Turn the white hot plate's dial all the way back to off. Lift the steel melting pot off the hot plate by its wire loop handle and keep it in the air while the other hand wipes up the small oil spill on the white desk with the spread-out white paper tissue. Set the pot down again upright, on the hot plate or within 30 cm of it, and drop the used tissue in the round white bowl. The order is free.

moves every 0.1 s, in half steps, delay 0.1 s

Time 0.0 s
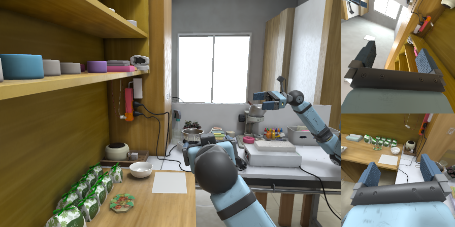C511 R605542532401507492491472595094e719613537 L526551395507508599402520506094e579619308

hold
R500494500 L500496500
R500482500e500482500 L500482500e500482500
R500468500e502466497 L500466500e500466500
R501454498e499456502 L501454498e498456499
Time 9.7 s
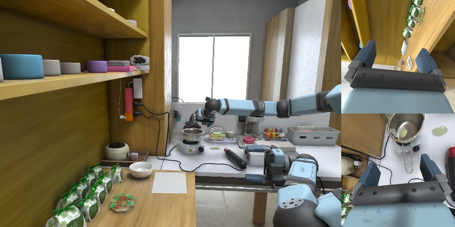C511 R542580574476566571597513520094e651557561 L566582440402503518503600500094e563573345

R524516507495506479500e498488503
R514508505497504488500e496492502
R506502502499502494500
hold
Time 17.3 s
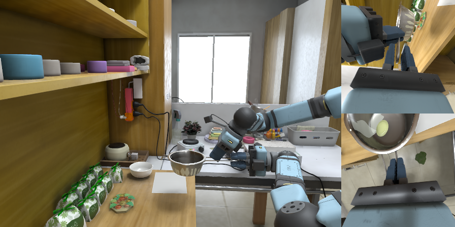C511 R541583454447584511521500598003e612569533 L554582448402503518503600499018e564575346

L486500502
hold
hold
hold
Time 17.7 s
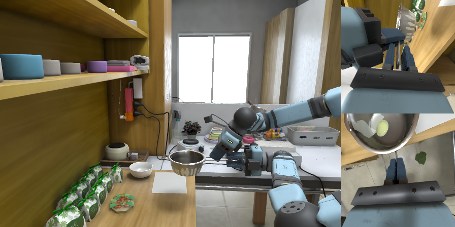C511 R541583454447584511521500598003e612569533 L551582448402503518503600499018e564575346

hold
L500500500500500500482
hold
hold
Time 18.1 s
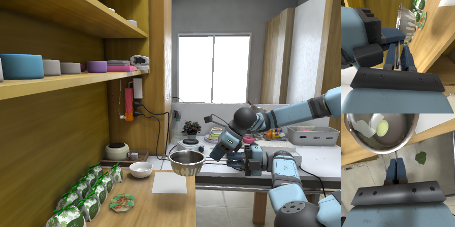C511 R541583454447584511521500598003e612569533 L551582448402503518503600499006e564575346

hold
hold
hold
R500498500500500500513
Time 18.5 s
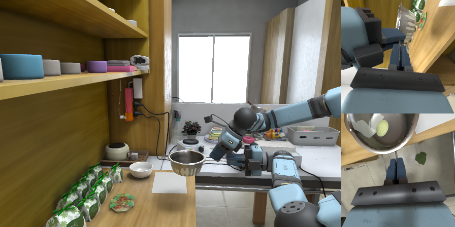C511 R541583454446584511521500598003e612569534 L551582448402503518503600499004e564575346

hold
hold
hold
hold
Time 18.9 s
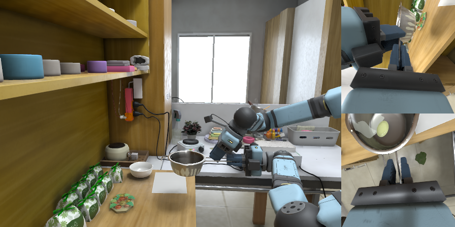C511 R541583454446584511521500598016e612569534 L551582448402503518503600499004e564575346

hold
R500498500
R500494500
R500482503
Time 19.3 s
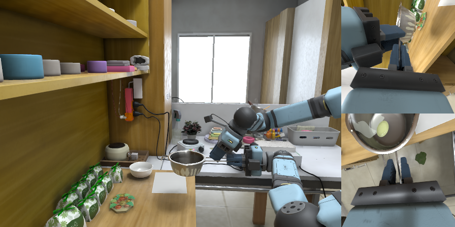C511 R541582454446584511521500598016e612569533 L551582448402503518503600499004e564575346

R503468507
R506462522
R513464544
R518474567
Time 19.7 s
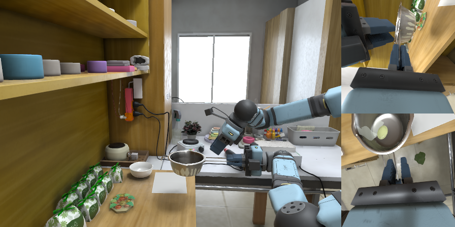C511 R542576457446584511521500598016e612566535 L551582448402503518503600499004e564575346

R524490586498502499500
R524506596496504499500 L501500498
R521516601492508501500 L500500493
R517522603489514502500 L498498482500498500500
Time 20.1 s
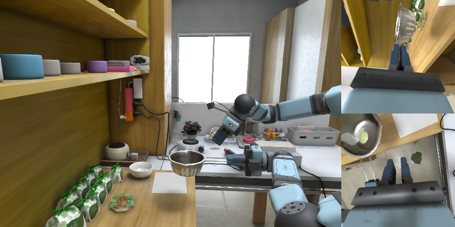C511 R547574477447584510523503597016e626562548 L551582448402503518503600499004e564575346

R513530603486518502500 L497498466
R511534601485518504500 L496498450e489494457
R511534601485518504500 L494496439500496503500e487490446
R511534601484520501500 L493496431e490492441
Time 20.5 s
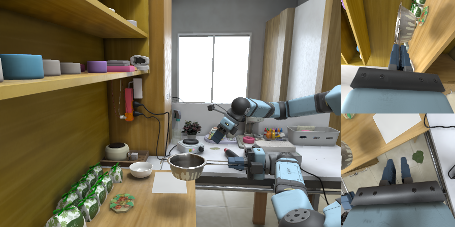C511 R550581499446584508535514593016e647559559 L551582439401504517504600499004e562575339

R511534601484520501500 L492496428502496501500e492496435
R510536599483520503500 L493496428500496500500e495496435
R509534600483520503500 L494496429499496502500e497494436
R511534601485520504500 L494496429500496503500e498492434
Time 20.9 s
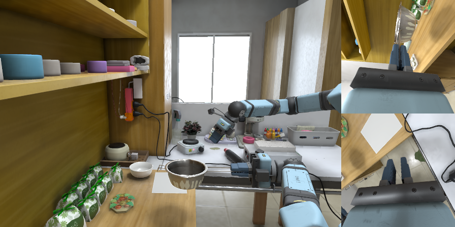C511 R552589522446584506548526584016e664553565 L549581424401504514504600499004e561573325

R511534601485520504500 L492498428502496501500e501490434
R511534601483518503500 L492496428500496500500e503490434
R511536601483518503500 L494496429499496502500e506490433
R511536601486520502500 L493498434500496503500e505488437
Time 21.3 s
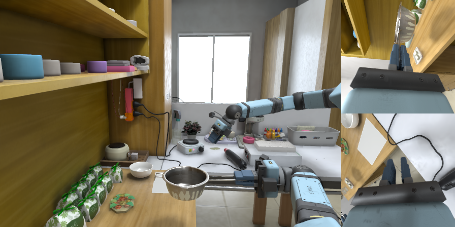C511 R554596544444583503559537572016e675547568 L548580408401504511504600499004e561571310

R511534601486520502500 L495498442502496501500
R511534601483520503500 L495496455
R511534601483520503500 L498496469499498502500
R511534601485520504500 L497500483
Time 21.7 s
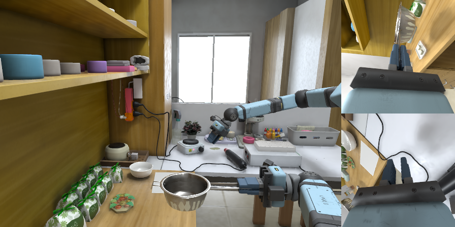C511 R557604566443582501568546557016e680544568 L547580396401504509504600500004e562569298

R509536600485520504500
R508532595486518502500 L500500500
R508528585487516501500
R508522565489512502500
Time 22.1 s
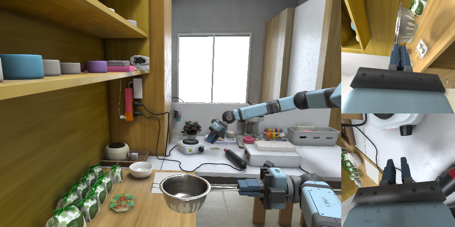C511 R559611588441581500574553541016e680546568 L547580395400503509503600499004e563569296

R504516542493508503500
R503508524497506500500
hold
hold
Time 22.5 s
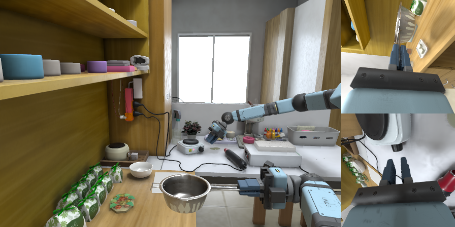C511 R560614596441580499576556534016e679549567 L547580395400503509503600499004e563569296

L500498500500500503500
R500500500
hold
R497504500499498502524
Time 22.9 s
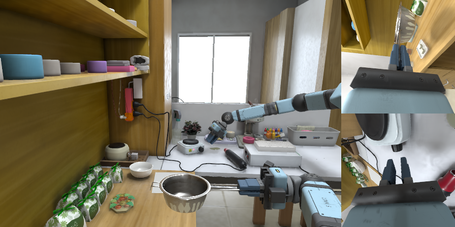C511 R560614596441581500576556534016e679549567 L547580395400503509503600500004e563569296

R494510501497498505500
R487520501491498509500 L500500500
R480530500485494514500
R474538499484494516500
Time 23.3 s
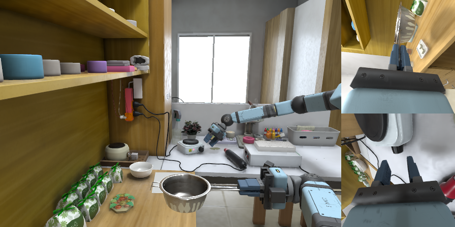C511 R557617596437577495572561533040e677552567 L547580395400503509503600500004e563569296

R471542496484494516500
R472538495489496512500
R477530494494498508500
R485518494
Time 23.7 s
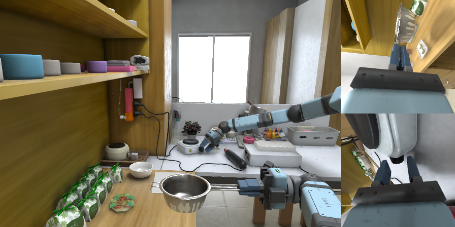C511 R551626596430570484564571529040e671564563 L547580395400503509503600500004e563569296

R491510496
R494506498500500500500
hold
hold
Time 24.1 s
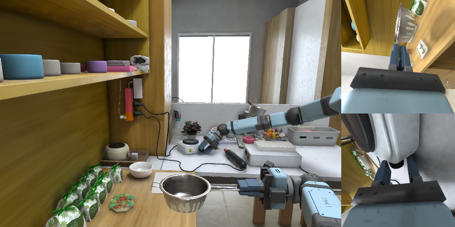C511 R549628595429569484563572529040e668567561 L547580395400503509503600500004e563569296

R500500500500500500497
hold
R500500500500500500497
hold
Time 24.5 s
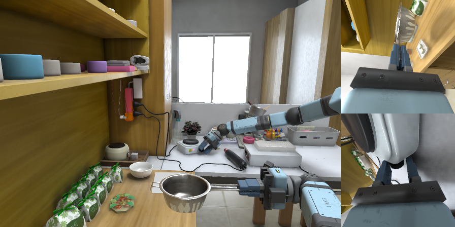C511 R549628595429569483563572529035e668567561 L547580395400503509503600500004e563569296

R500500500500500500497
hold
R500500500500500500497
hold
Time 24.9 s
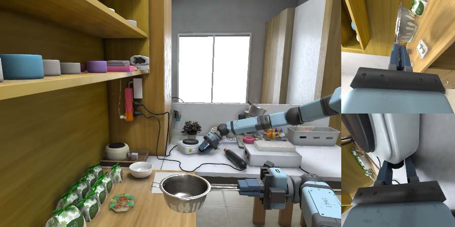C511 R549628595429569483563572529029e668567561 L547580395400503509503600500004e563569296

R502500501500500500497
hold
hold
hold
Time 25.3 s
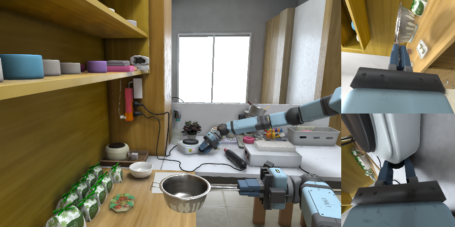C511 R549628595429569483563572529029e668567561 L547580395400503509503600500004e563569296

R502502501502500494500
R502502501505500489500
R502502501510500480500e484474508
R502502501513500472500
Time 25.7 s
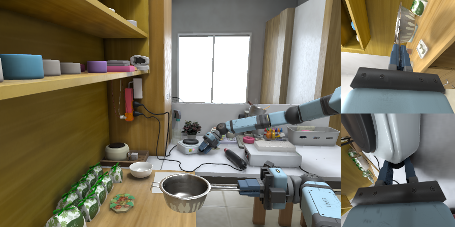C511 R549628595433573485567567530029e668566561 L547580395400503509503600500004e563569296

R502502501513500468500
R502502501514500466500
R502502501514500466500
R502502501514500466500
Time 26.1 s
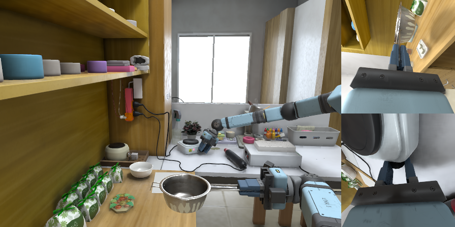C511 R550628595454589495582545537029e662560563 L547580395400503509503600500004e563569296

R502502501514498466500
R502502501513498468500
R502502501513500468500
R502502501514500466500
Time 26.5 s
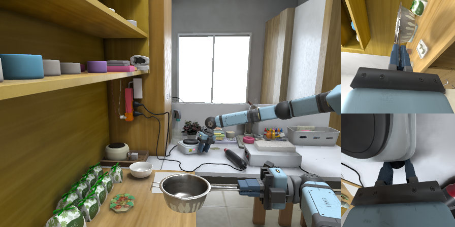C511 R550628595478597506590518540029e653559561 L547580395400503509503600500004e563569296

R500502500514500466500
R500502500513500468500
R500502500513498468500
R500502500514498466500
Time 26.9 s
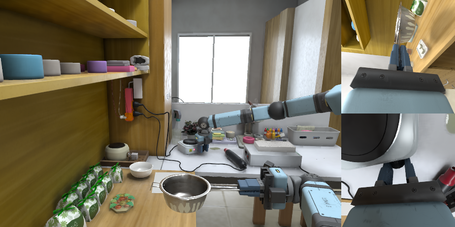C511 R551628595504598517591490540029e643559558 L547580395400503509503600500004e563569296

R500502500514500466500
R498502499513500468500
R500502500513498468500
R500502500514498466500
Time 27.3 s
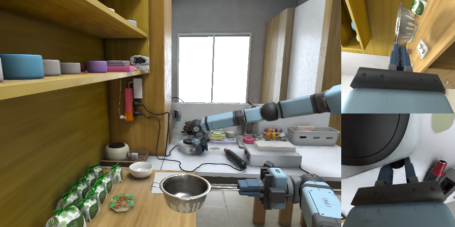C511 R552628596529591528585462537029e631559552 L547580395400503509503600500004e563569296

R498502499514498466500
R498502499513498468500
R498502499512498469500
R498502499511500471500
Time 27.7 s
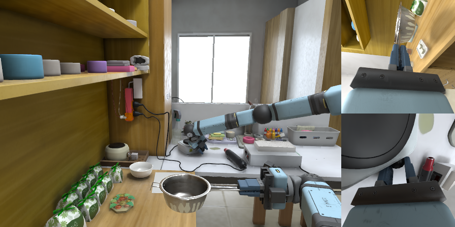C511 R552628596551577538571438532029e617560543 L547580395400503509503600500004e563569296

R497502498509500477500
R497502498505498486500
R498504499502498494496
R500506497501498496508
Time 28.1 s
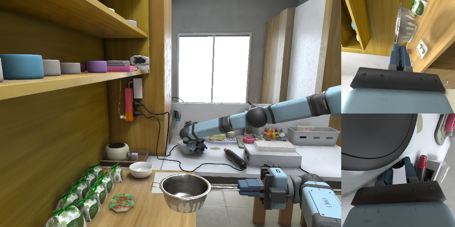C511 R552627596561567542562427527029e605562530 L547580395400503509503600500004e563569296

R500508497
R500508497
hold
hold
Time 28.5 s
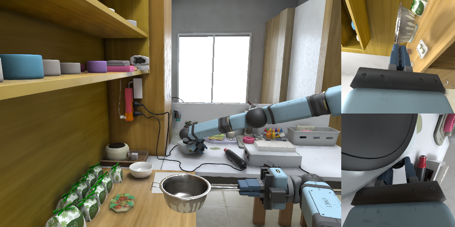C511 R552627596561566543562426527029e605562529 L547580395400503509503600500004e563569296

R498506496498498499511
hold
R501504498
hold
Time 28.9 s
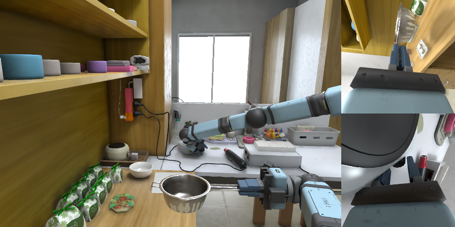C511 R552628596561566543561426527040e605562529 L547580395400503509503600500004e563569296

hold
hold
R500498493
R500494486
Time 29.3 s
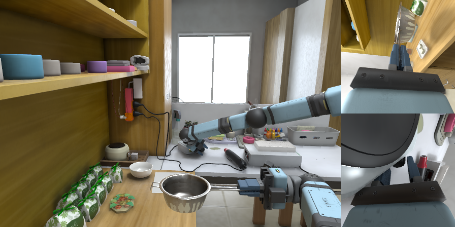C511 R552628596561566543561426528040e605562529 L547580395400503509503600500004e563569296

R502488477499500504500
R501478468499500509500e553478560
R500462463497498515500
R500448458493496524500
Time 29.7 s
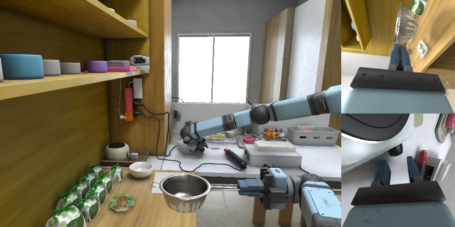C511 R552624590558569543564429528040e613560539 L547580395400503509503600500004e563569296

R499444457491494530500
R493444455491492530500
R483454451490488527500
R472468446491482526500
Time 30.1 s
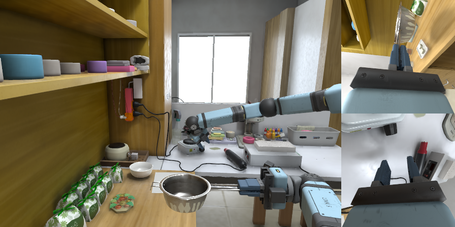C511 R550612580539582542576446536040e628553553 L547580395400503509503600500004e563569296

R465482443493476524500
R458494438492472521500
R455498436493468520500
R455500436496468519500
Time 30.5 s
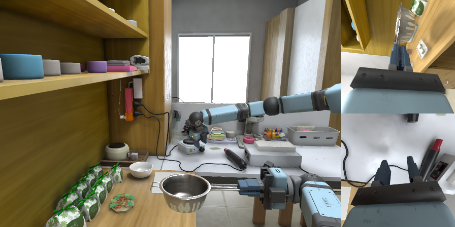C511 R542609567516589542575462554040e633552556 L547580395400503509503600500004e563569296

R455500436496468519500
R455500436494468518500e495500497
R455500436494468518500
R453500435495470521500
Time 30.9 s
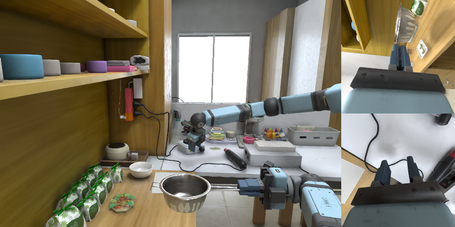C511 R532609553493591540564474572040e633553555 L547580395400503509503600500004e563569296

R455500433495470521500
R455498433494468518500
R455498433494468518500
R456498434496468519500
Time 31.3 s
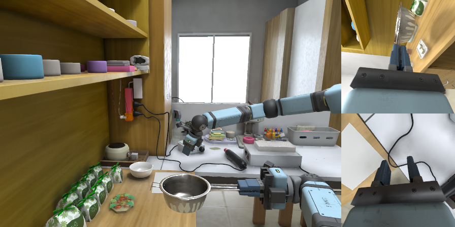C511 R522609538471590532548485586040e631555553 L547580395400503509503600500004e563569296

R457496432495468521500
R457496432493468520500
R456498434494468518500
R456498431496468519500
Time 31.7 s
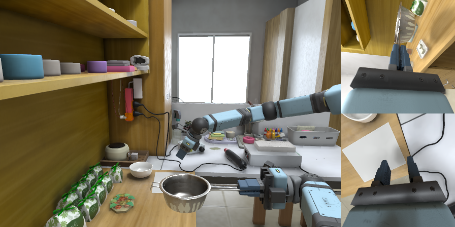C511 R513608523451585519527494596040e628558551 L547580395400503509503600500004e563569296

R459498436496472519500
R465496443496474516500
R473496456496480512500
R482498470499486509500
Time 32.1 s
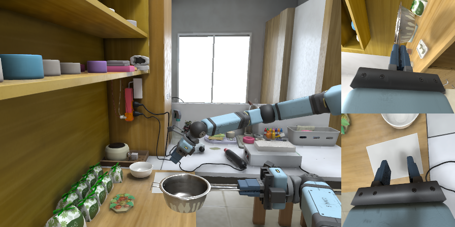C511 R504607510438579505507499600040e624561547 L547580395400503509503600500004e563569296

R490500483498492506500
hold
hold
hold
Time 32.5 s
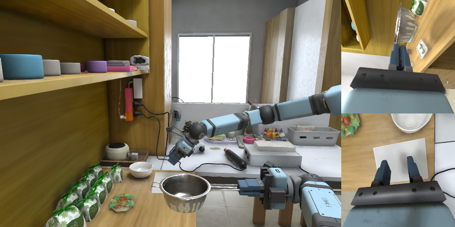C511 R502607507436576501502500600040e623562546 L547580395400503509503600500004e563569296

R498510499500500500532
R494522498
R488540499
R484554498
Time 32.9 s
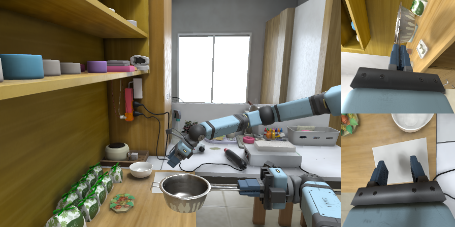C511 R501610507435576501502500600064e623563545 L547580395400503509503600500004e563569296

R484562496
R485562497
R490552497
R493538500
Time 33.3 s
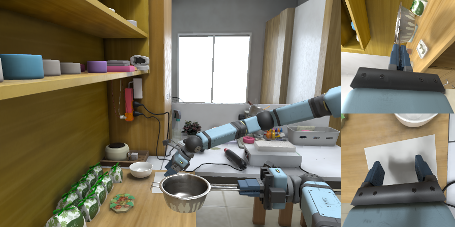C511 R498624506436577501502500600072e620568540 L547580395400503509503600500004e563569296

R498526499
R500520500
R500514500
R500510500
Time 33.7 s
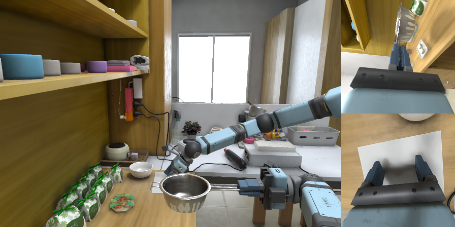C511 R497630506436576501502500600072e619571538 L547580395400503509503600500004e563569296

hold
hold
hold
R500504500500500500490
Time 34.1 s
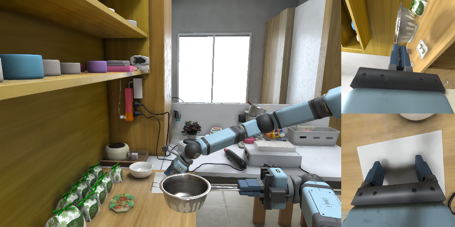C511 R497630506435576501502500600072e618571537 L547580395400503509503600500004e563569296

R500504500500500500490
R500504500498500499490
R500504500500500497490
R500504500501500498490
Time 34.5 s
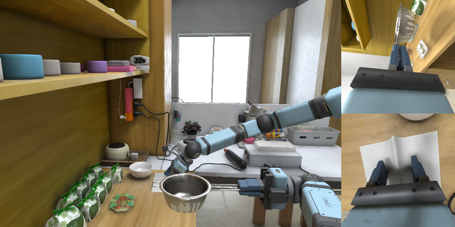C511 R497630506435576501502500600052e619571538 L547580395400503509503600500004e563569296

R500504500500500500490
R502504501500500500490
R502504501500500500490
R500504500498500499490
